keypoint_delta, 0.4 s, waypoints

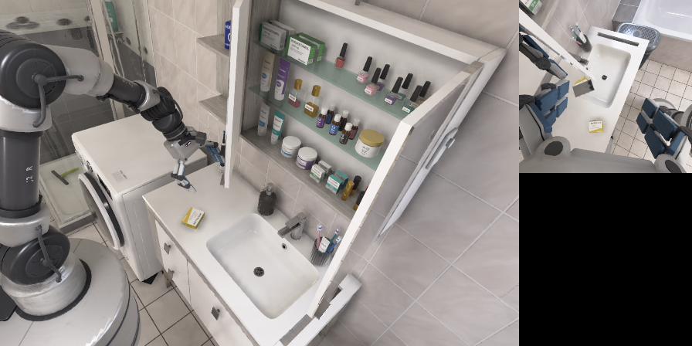R -92 650 685, 50 86 -7, -58 28 -77, 120. Camera 2008, 7 67 74, 99 -11 0

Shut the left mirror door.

R592498497499494512508503509
